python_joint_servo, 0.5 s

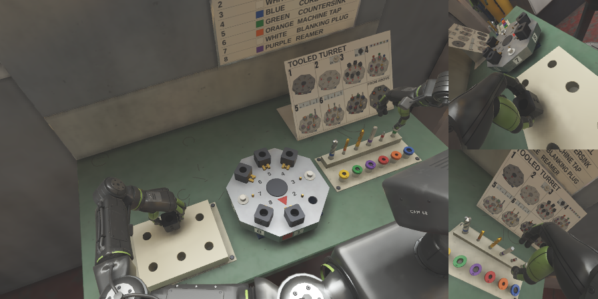R joints 80 77 -64 126 -109 80 -132, 433 -306 200, 0 0 -100, 100 0 0, 48, tips 15 15 124, 24 78 125, 6 78 125, -10 40 66, -22 39 59. L joints 88 71 -95 73 129 -84 -94, 437 422 89, 0 0 -100, 2 100 0, 40, tips 15 -18 124, 24 -74 126, 7 -74 125, -9 -40 62, -21 -40 55. Torso joints 468. Base. Camera -42 339 929, 61 -15 -78, -34 -93 -10
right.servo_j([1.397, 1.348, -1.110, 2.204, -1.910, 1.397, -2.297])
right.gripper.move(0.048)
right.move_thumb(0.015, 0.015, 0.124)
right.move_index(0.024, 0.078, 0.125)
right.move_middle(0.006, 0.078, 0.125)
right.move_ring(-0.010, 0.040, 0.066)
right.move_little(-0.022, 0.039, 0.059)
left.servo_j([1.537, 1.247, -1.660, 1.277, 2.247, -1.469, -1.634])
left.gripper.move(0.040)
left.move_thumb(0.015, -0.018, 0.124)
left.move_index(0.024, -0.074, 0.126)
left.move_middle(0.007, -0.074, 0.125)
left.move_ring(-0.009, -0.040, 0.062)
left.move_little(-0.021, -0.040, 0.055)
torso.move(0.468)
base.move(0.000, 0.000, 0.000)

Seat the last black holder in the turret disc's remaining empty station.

right.servo_j([1.397, 1.350, -1.110, 2.205, -1.909, 1.396, -2.297])
right.move_little(-0.021, 0.039, 0.059)
left.servo_j([1.654, 1.298, -1.597, 1.488, 2.221, -1.485, -1.365])
left.gripper.move(0.026)
left.move_thumb(0.017, -0.047, 0.116)
left.move_index(0.022, -0.059, 0.122)
left.move_middle(0.006, -0.060, 0.121)
left.move_ring(-0.010, -0.041, 0.058)
left.move_little(-0.021, -0.040, 0.053)
